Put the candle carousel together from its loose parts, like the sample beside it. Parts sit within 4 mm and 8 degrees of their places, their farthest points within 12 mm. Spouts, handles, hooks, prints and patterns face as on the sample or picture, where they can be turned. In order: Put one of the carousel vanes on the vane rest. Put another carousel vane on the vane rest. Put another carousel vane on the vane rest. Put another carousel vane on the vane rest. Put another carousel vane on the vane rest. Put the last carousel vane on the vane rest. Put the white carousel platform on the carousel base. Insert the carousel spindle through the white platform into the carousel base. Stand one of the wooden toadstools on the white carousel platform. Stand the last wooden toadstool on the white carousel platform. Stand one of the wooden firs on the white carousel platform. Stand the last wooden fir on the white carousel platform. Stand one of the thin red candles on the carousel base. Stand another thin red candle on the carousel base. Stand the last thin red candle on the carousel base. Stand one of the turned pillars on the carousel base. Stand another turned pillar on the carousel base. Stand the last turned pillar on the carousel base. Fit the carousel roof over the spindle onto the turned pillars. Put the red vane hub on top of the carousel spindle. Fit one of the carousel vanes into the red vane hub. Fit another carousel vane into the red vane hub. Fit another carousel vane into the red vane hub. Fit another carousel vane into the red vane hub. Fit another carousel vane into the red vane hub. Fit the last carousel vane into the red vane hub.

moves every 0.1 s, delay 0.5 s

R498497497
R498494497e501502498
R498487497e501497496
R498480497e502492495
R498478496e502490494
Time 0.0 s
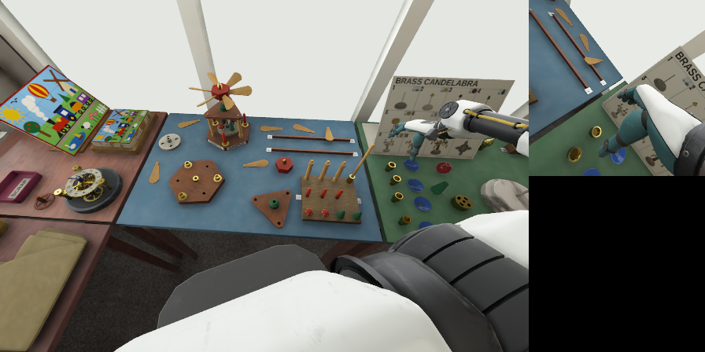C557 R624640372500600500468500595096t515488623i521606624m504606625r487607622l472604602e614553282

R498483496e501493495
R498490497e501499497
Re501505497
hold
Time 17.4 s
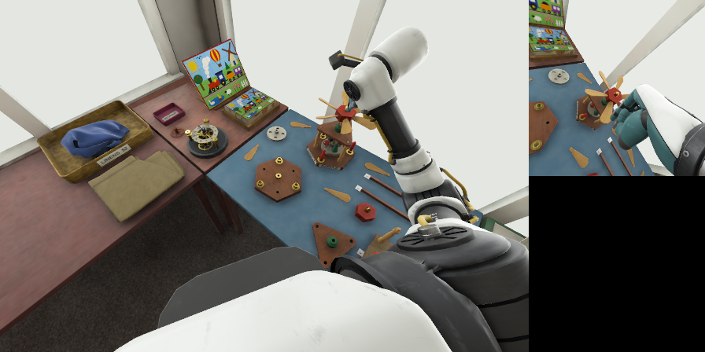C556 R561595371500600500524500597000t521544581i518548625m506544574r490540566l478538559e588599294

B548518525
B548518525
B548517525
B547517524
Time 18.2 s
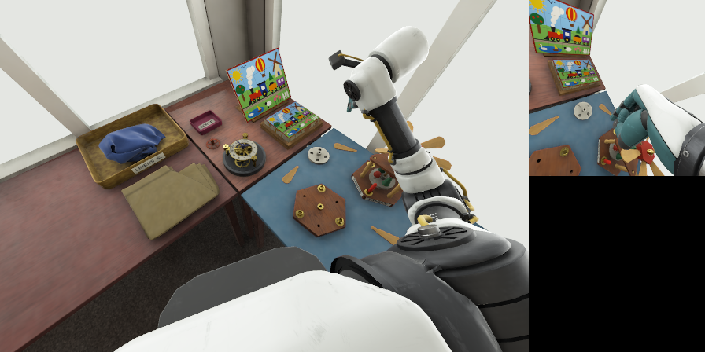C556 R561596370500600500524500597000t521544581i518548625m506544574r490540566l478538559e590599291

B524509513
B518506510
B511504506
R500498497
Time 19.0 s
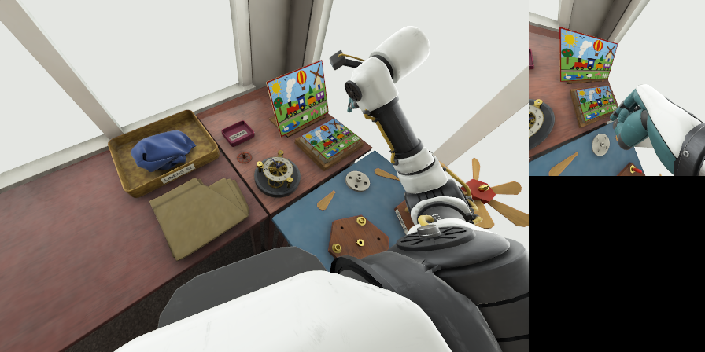C557 R562596370500600499524500597000t521544581i518548625m506544574r490540566l478538559e590598293

R499500501500501500500
R511507503499507499500
R524515504498513498500
R533525504498517498500
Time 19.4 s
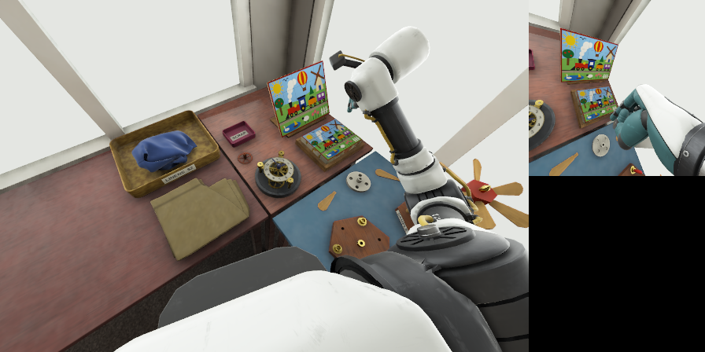C556 R561595370500600500524500597000t521544580i518548625m506544574r490540566l478538559e588598294

R536531503498518497500
R536535503498518498500
R534536503499517498500
R534535502500516498500
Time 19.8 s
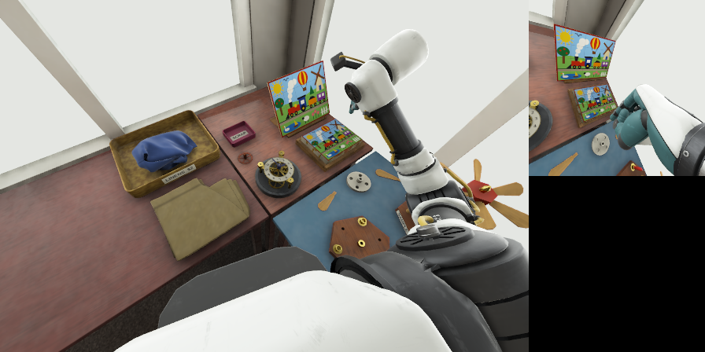C556 R567599371501600498533502594000t521544580i518548625m506544574r490540566l478538559e591598292

R534537501500517498500
R534536501500516499500
R534537500500516499500
R535536499501516499500
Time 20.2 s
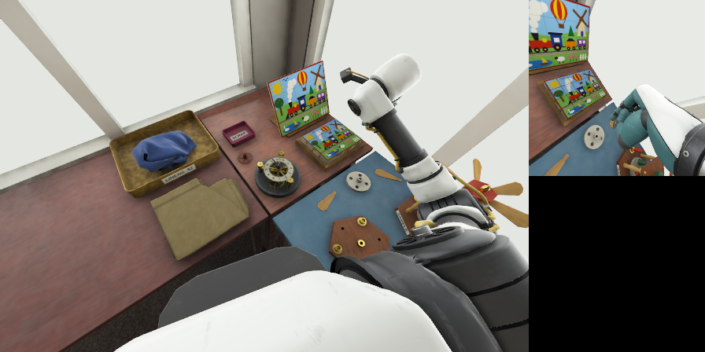C556 R580612373502600495554503584000t521544580i518548625m506544574r490540566l478538559e594598288

R535537497501516499500
R535537496501515499500
R533536496502515500500
R533536496503515500500
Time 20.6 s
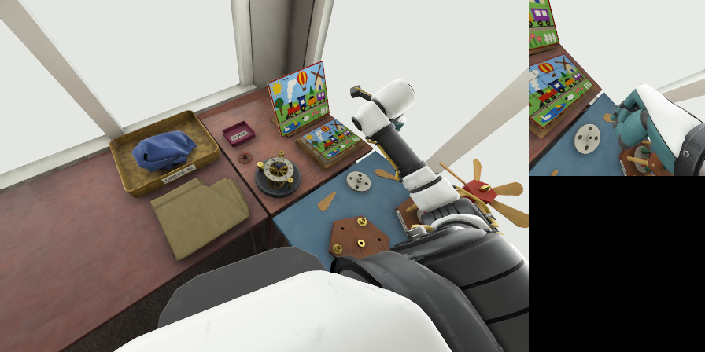C556 R596628373502600493572503569000t521544580i518548625m506544574r490540566l478538559e595600283

R532537495503514500500
R529535495503513499500
R525532494503511499500
R519526495502508500500
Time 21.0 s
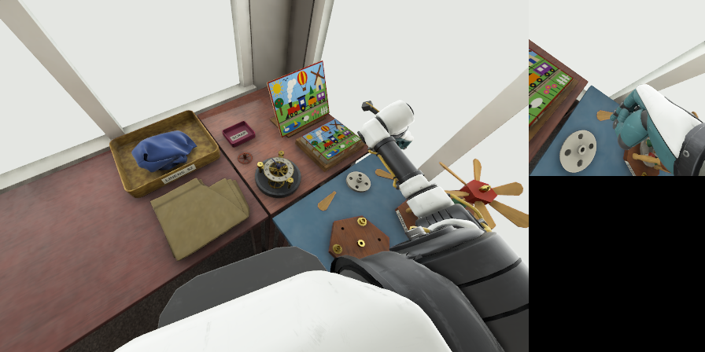C556 R611645372502600494586502551000t521544580i518548625m506544574r490540566l478538559e593603281

R512518496502506500500
R506511497
R503507497501502499500
R501502498
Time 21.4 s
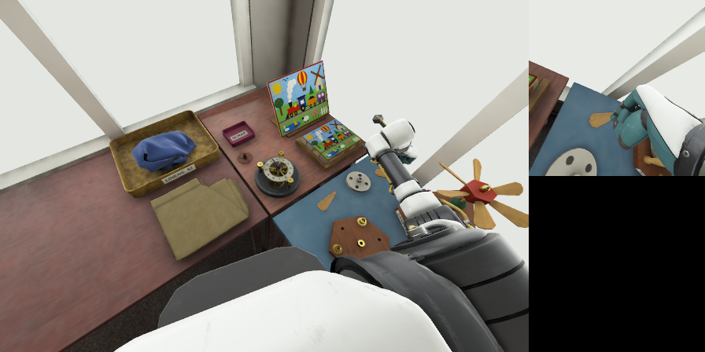C556 R624661370500600497595501532000t521544580i518548625m506544574r490540566l478538559e589606282

R500499499500501500500
hold
hold
hold
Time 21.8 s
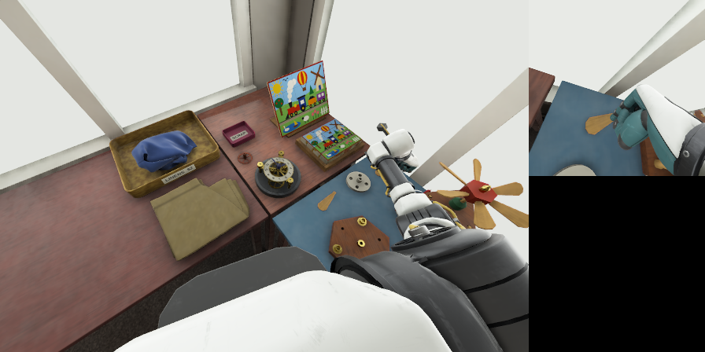C556 R630670369500600500597500525000t521544580i518548625m506544574r490540566l478538559e586608284

hold
hold
R500497499
hold
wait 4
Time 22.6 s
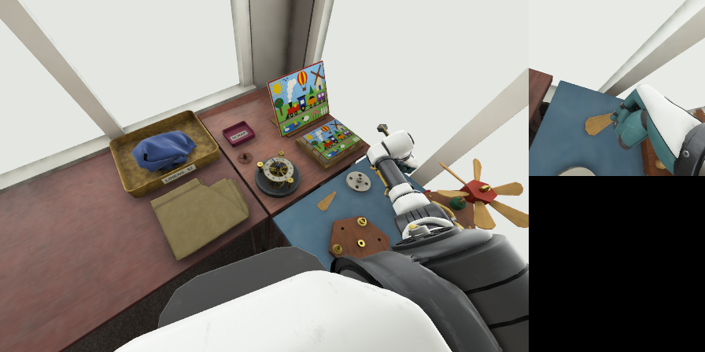C556 R630670369500600500597500523000t521544580i518548625m506544574r490540566l478538559e585608285

hold
R499507499
R499515499
R499516499
R499513499
R499510499
R498506499
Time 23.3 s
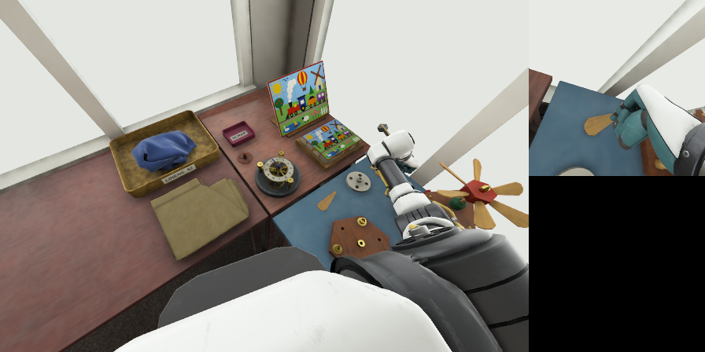C556 R631670369500600500597500523000t521544580i518548625m506544574r490540566l478538559e585608284

R498503499
hold
Ri499500500
hold
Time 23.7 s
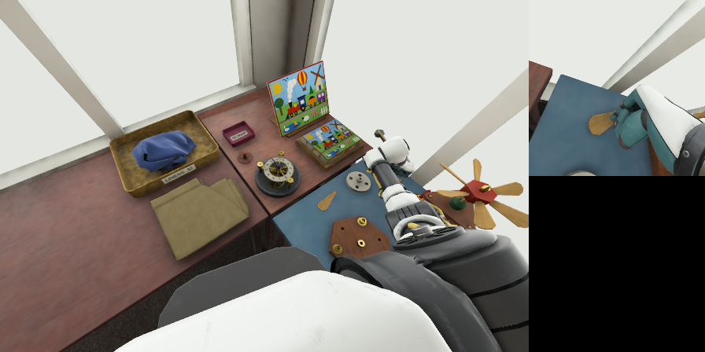C556 R631677369500600500597500523000t521544580i518548625m506544574r490540566l478538559e581610287

hold
hold
R491500502i500501500
R483500506
R479500509
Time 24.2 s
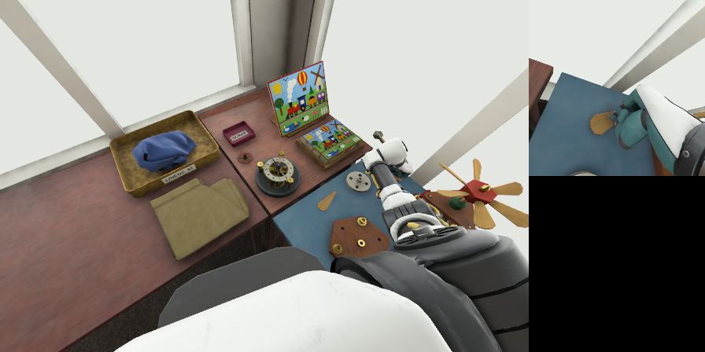C556 R631679369500600500597500524000t521544580i517547624m506544574r490540566l478538559e580610288

R479499509
R479499509i499503501
R481498508
R488490505
R495481501i499503501
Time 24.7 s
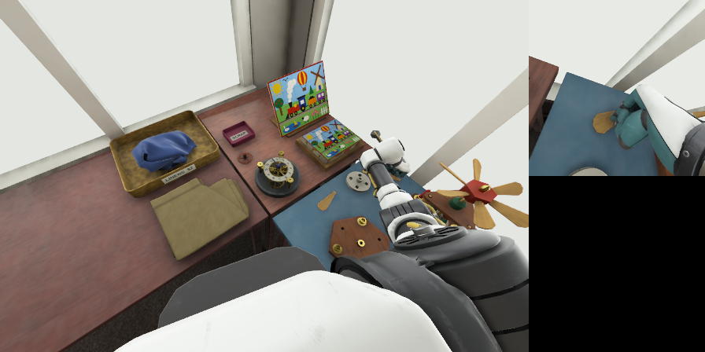C556 R626679371500600500597500524000t521544580i518546624m506544574r490540566l478538559e577611290

R499477499i500502500
R500481498i500501500
R500487499i500499500
Ri500497499
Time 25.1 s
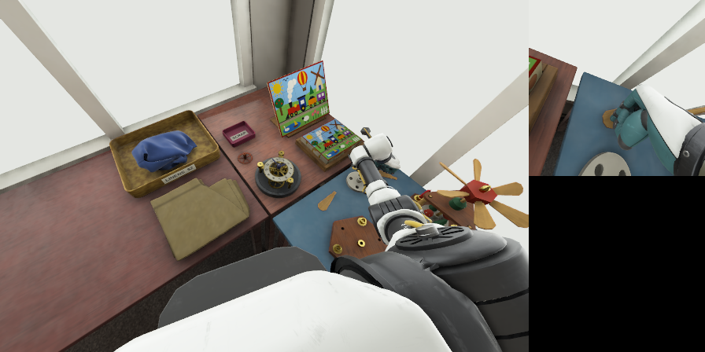C556 R619679375500600500597500523000t521544580i517547624m506544574r490540566l478538559e573612292

Ri500498500
Ri500501500
Ri500501500
R499498499
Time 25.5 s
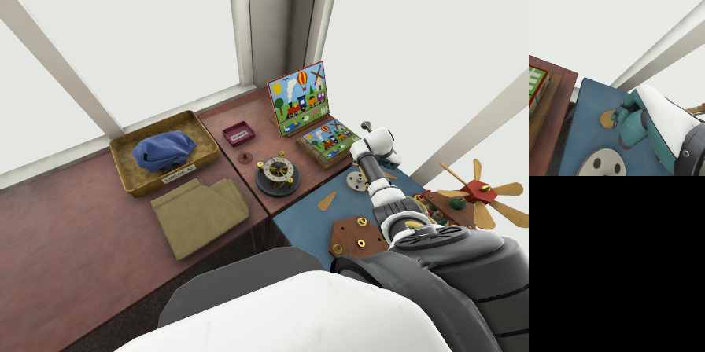C556 R618672375500600500597500523000t521544580i517548624m506544574r490540566l478538559e576611290

Ri499502501
Rt500502505i498511503
Rt498492529i497527505
Rt494468543i496545503
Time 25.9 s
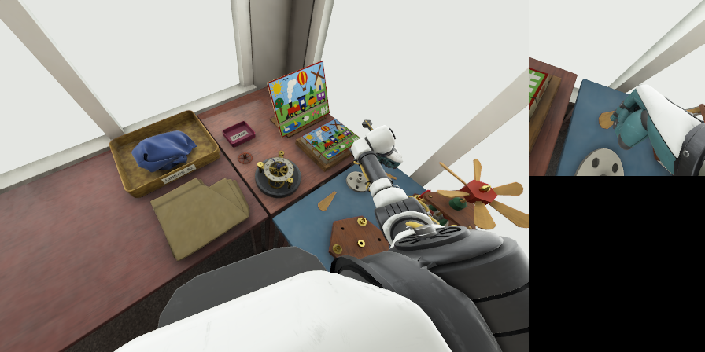C556 R618671375500600500597500523000t521544580i517546624m506544574r490540566l478538559e576611290

Rt495449535i499544499l501501500
Rt497455515i500535495
Rt500472500
Rt500488497
hold
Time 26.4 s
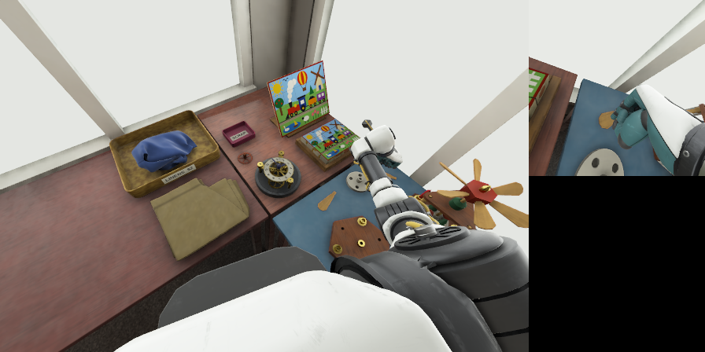C556 R618671375500600500597500523000t519542599i515562628m506544574r490540566l478538559e576611290

R499498499501499500500t499504501i500496501
R501496500500493500500t500515501i501488501
R503493500499485500500t500516499i500489501
R505492500499478501500t500512496i500493498
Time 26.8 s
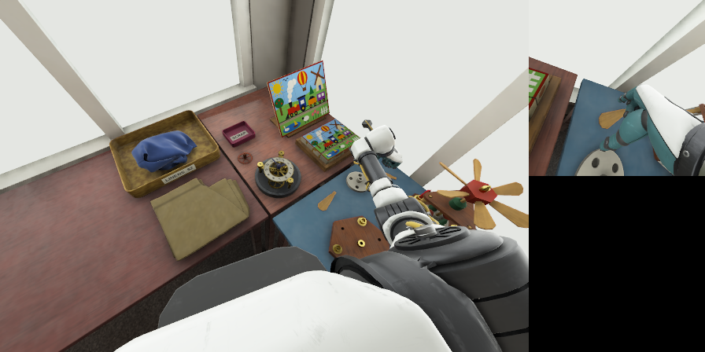C556 R618671375500600500597500523067t515491624i515602625m506544574r490540566l478539559e576611290

R505495499500474501500t500508491i500492489
R505498498500472501500t501511484i501490484
R504502497500472501500t500507489i501490484
R503504497500473500500t500504492i500497493
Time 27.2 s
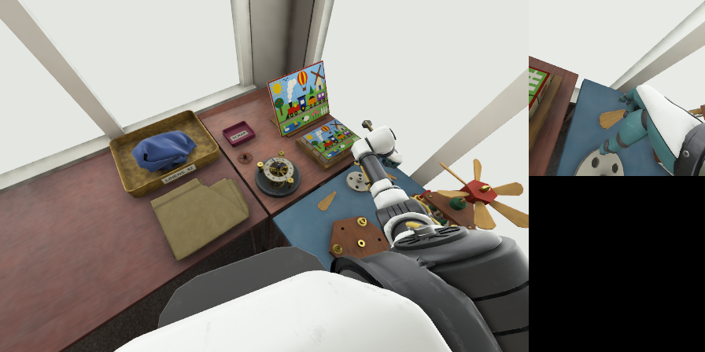C556 R619670375500600500596500528061t515494624i515597626m506544574r490540566l478539559e577611289

R502506497501476500500t499500499i499501500
R501506497501482500500t500505499i500497501m500500498r500500499l501500499
R501505497501487500500t500501500i500499499m501500500r499500500l501500500
R500504497501491500500t501505499i501495498m500500499r500500499l500500499
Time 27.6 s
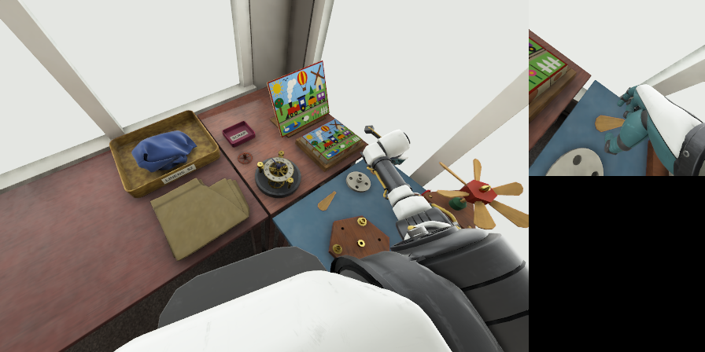C556 R621669375499600499580501560037t516511615i515582616m506544574r490540566l478539559e587609281

R500502498501494500500t501508498i501492497m500500497r500500497l500500497
R499501498t501511497i502489496
Rt500497499i500503500m500500502r500500502l500500502
Rr500500502l500500502
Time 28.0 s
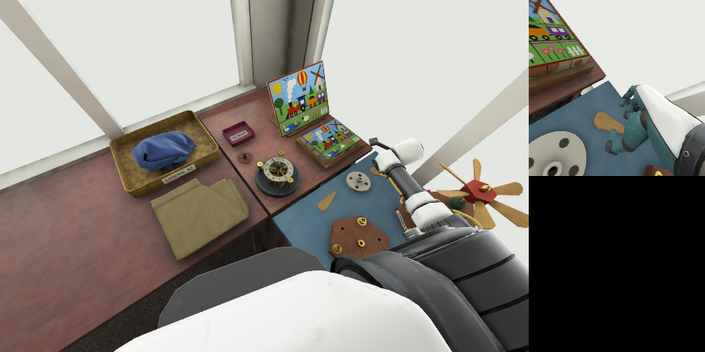C556 R622672374500600499554501584031t515516608i515579610m506544574r490540566l479539559e593605276

Rr500500502
Rr500500501l501500501
hold
hold
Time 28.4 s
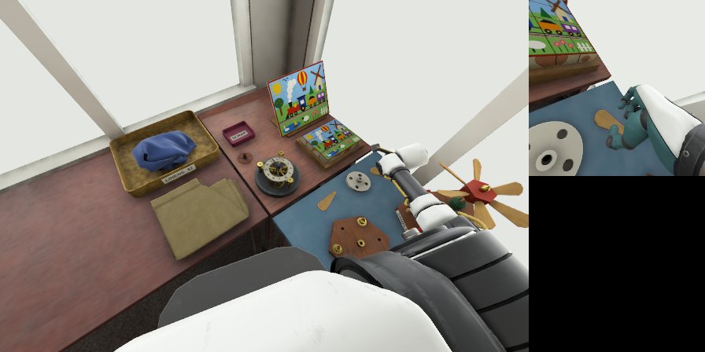C556 R623674374500600500546500589017t516524606i517569606m506544571r490540563l479539556e594605275

R499506500
R499515500
R498517500
R498514500500501499500
R498510499
